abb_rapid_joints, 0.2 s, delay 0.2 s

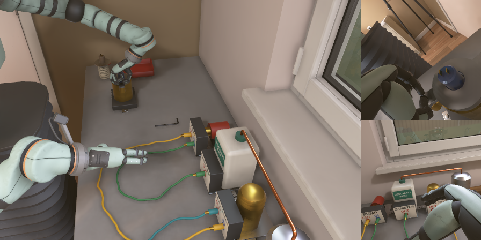R joints -14 39 1 138 50 -59 87, 382 -240 245, 36 70 -61, 89 -45 2, 81, tips 13 -10 103, 18 89 104, 3 90 105. L joints 49 49 -58 80 141 -129 -85, 390 266 115, 0 0 -100, 98 19 0, 1, tips 15 -29 89, 16 -49 92, 5 -38 52. Torso joints 310. Base. Camera 404 -759 751, 16 76 -63, 98 -21 1
T_ROB_R: MoveAbsJ [-13.6,38.7,1.0,137.9,49.9,-59.1,87.5], vmax, fine, tool0;
T_ROB_R: g_MoveTo 80.6;
T_ROB_R: Set_thumb [12.6,-10.3,103.3];
T_ROB_R: Set_index [17.8,89.0,104.3];
T_ROB_R: Set_middle [3.4,89.6,105.3];
T_ROB_L: MoveAbsJ [49.5,48.7,-58.0,79.6,140.8,-129.0,-85.4], vmax, fine, tool0;
T_ROB_L: g_MoveTo 1.5;
T_ROB_L: Set_thumb [14.8,-29.3,89.5];
T_ROB_L: Set_index [16.2,-49.2,92.2];
T_ROB_L: Set_middle [5.3,-37.7,52.4];
Set_torso [309.7];
Set_base [0.0,0.0,0.0];

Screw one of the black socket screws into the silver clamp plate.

T_ROB_L: MoveAbsJ [49.4,48.7,-57.9,79.6,140.7,-128.9,-85.3], vmax, fine, tool0;
T_ROB_L: g_MoveTo 5.6;
T_ROB_L: Set_thumb [14.7,-26.6,90.4];
T_ROB_L: Set_index [14.8,-52.3,91.2];
T_ROB_L: Set_middle [5.3,-37.7,57.4];
Set_base [0.2,-0.1,0.0];
